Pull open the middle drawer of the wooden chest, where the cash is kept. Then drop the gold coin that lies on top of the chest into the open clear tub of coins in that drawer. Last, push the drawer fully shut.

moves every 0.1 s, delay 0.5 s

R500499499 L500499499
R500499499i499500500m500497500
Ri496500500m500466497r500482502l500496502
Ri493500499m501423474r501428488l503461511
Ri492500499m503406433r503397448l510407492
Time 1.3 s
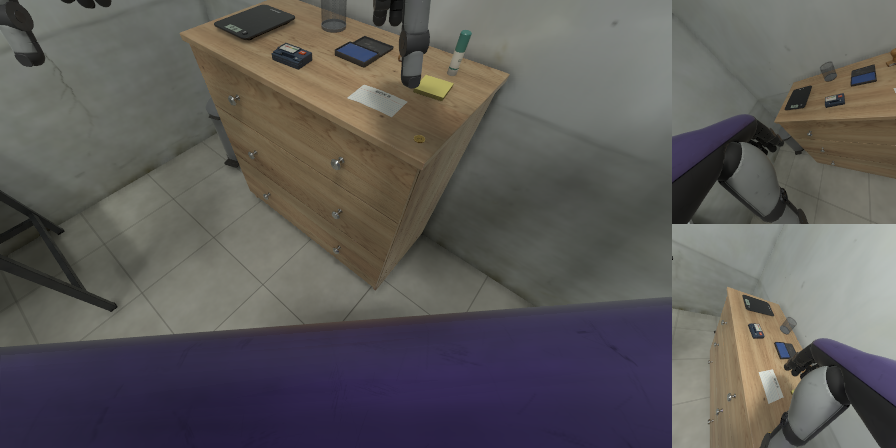C557 R523545365500600500493500600168t526482716i537682718m507683719r478684713l451681680e645493325 L397539366500600500508500400168t526519716i537317718m507317719r478316713l451319680e305515272

Ri494501499m503433425r504413407l513395443
Rm503472447r503461420l509433421
Rr502493458l502482438
Rm501498489l500501477
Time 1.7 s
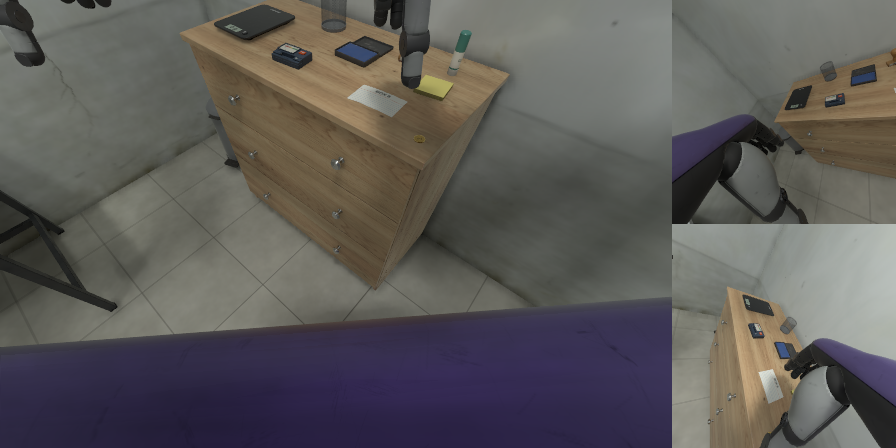C557 R523545365500600500493500600164t526482716i534682718m507661718r478672714l451677682e645493325 L397539366500600500508500400168t526519716i537317718m507317719r478316713l451319680e305515272

Rm500500492r501500497l502500494
Rr500501498l501500497
Rl501500497
Li498500500m500517500r500506501
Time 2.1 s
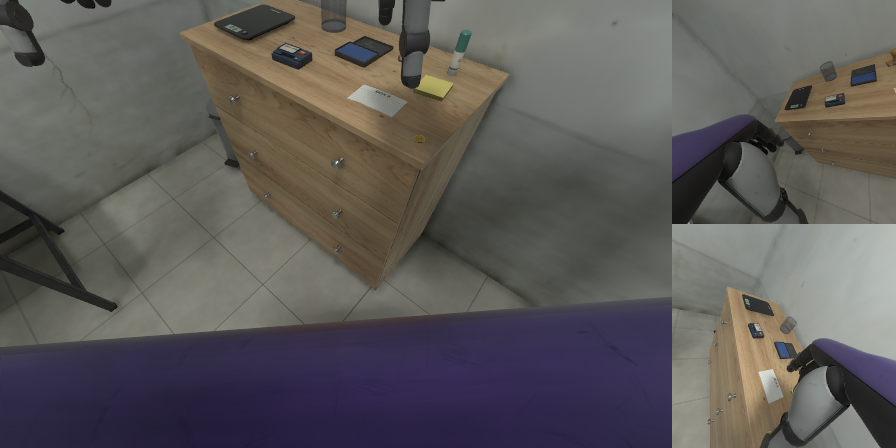C557 R523545365500600500493500600122t526481716i527683717m510576639r482570621l463565621e645493325 L397539366500600500508500400168t526519716i537317718m507317719r478316713l451319680e305515272

Rl500501498 Li494500500m500560486r499540498l502522509
Li492500499m502595447r502599464l508574505
Li492500499m504582421r504602421l512608465
Rl500501499 Lm503542436r504564415l509583421
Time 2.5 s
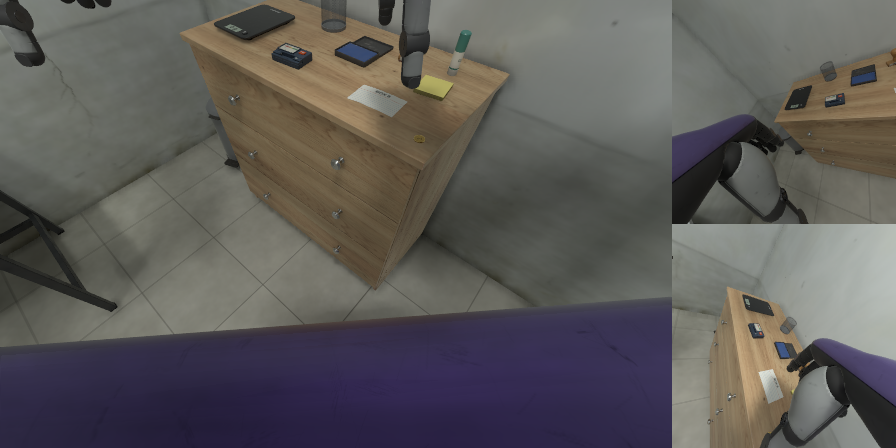C557 R523545365500600500493500600122t526481716i527683717m511576630r483570616l463567607e645493325 L397539366500600500508500400168t526519716i537317718m507317719r478316713l451319680e305515272

Lm502511469l504535424
Lm501503488r501501483l502503463
Lm500500492r501500496l501498489
Lr501500496l501499495
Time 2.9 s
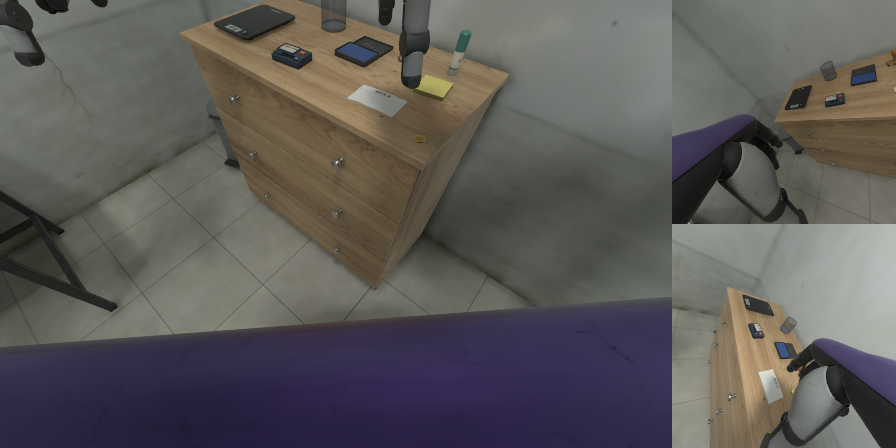C557 R523545365500600500493500600122t526481716i527683717m511576630r483570616l463568605e645493325 L397539366500600500508500400133t526519716i530318718m508401685r479394695l456373690e305515272

R500499498t500502501i499491502 L501500498t500498501i500509502r500499493
R503500493497500500500t500510501i499482502 L505506500501497500500t500490501i500518502m500500499
R507501487493500501500t500513502i500482502 L510515503503493501500t500487502i500518502
R512503482488499502500t500513501i500487500 L517527506504490502500t500487501i500513500
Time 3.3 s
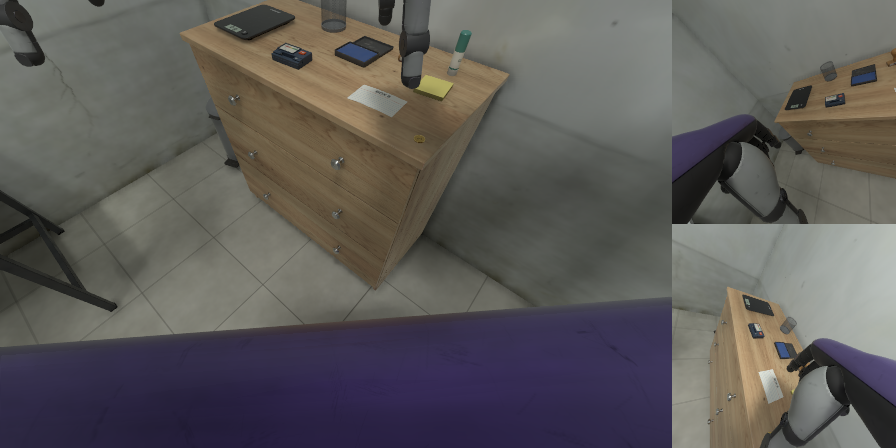C557 R523545365500600500493500600122t526481716i527683717m511576630r483570616l462568604e645493325 L397539366500600500508500400122t526519716i526318717m511424634r482431623l463433609e305515272

R515505477485499502500i500488500 L523535508504487503500i500512500
R516506473483499502500i500489500 L524541510505486503500i500512500e521506535
R517506471481499501500i500488500 L524544511507486502500t500496498i500512500e522508535
R517506470480499501500t500503498i500488500 L522546511507487500500t500489500i500512500e522514534
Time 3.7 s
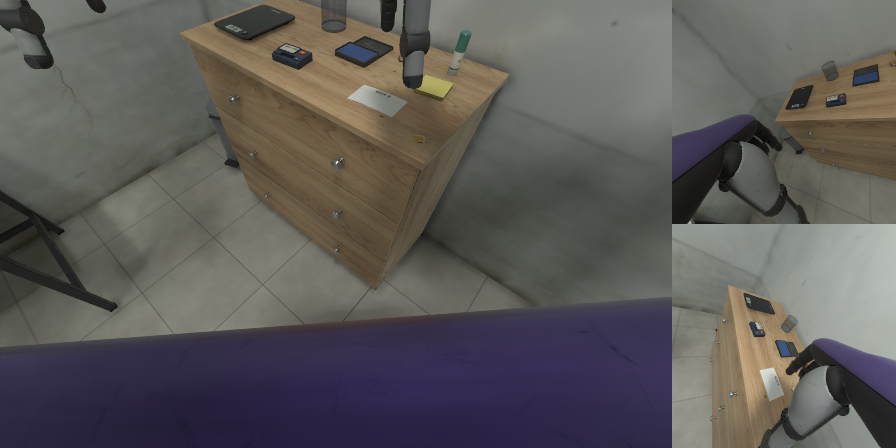C557 R524546363500600497493503600110t526486717i526668719m511576630r483571616l462568604e646493325 L399541367500600501511501401110t526514717i526332719m510424630r483430616l463432604e306515273

R517507470480499501500t500510500i500488500e510521502 L519547512507488499500t500488500i500512500e521519534
R518509470480499501500t500512500i500488500e511521501 L518549513507488499500t500488500i500512500e522525532
R517507470480499502500t500512500i500488500 L517547513508489498500t500489500i500512499e523524531
R518508469480498501500t500511500i500488494 L516548511508489498500t500488500i500512492e524520529
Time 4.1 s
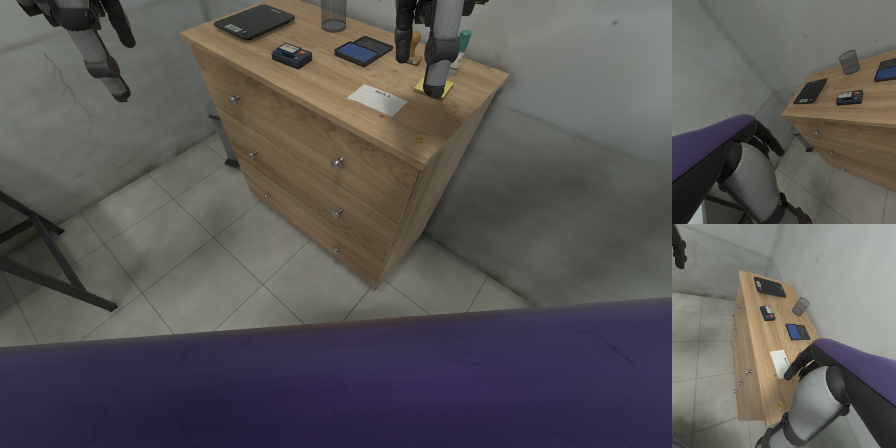C557 R530548352497597475491525597090t527498719i526653719m511576630r483571616l462568604e652498323 L407557372496600508531509405091t527503718i527348719m511424630r483430616l463432604e311516282

R518509470480498501500t500511500i501488486 L516549513508489498500t499489500i500511486e527515529
R517509470479498501500t499511500i502488480 L514549515507490497500t500489500i502511481e526520527
R516511468479499502500t500511500i501497491 L512549515507491497500t500489500i501504491e522529524
R514512468480499502500t500511500i501497493 L508548518507492496500t500489497i501503493e517536519
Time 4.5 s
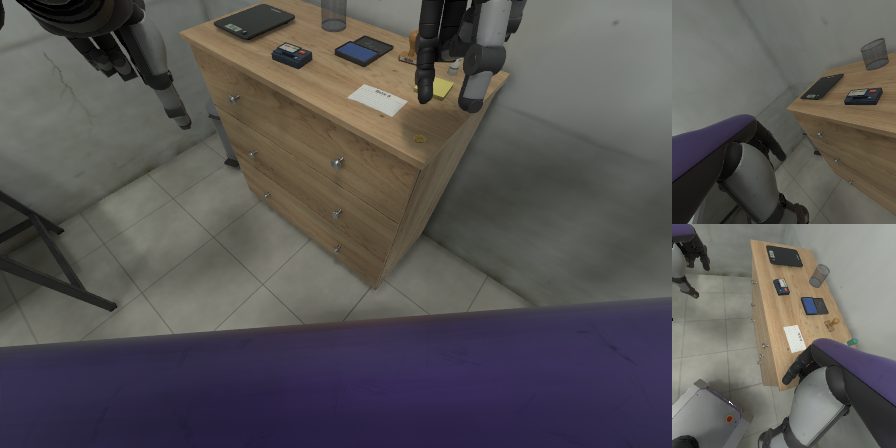C557 R537551337495586449489550586073t527508718i526638719m511576630r483571616l462568604e659505321 L415578379495598519550519415069t527489718i527363719m511424630r483430616l463432604e320522295

R513514467480499502500t500511497 L505547520507493494500t500489490e513539513
R511517467480499503500t500512490 L501547522507494493500t501489486e507537507
R508520466480500504500t501513487 L498546524507495492500t501490481e501537501
R504525465481501505500t502510482 L494545525506497491500t501496491e495537495
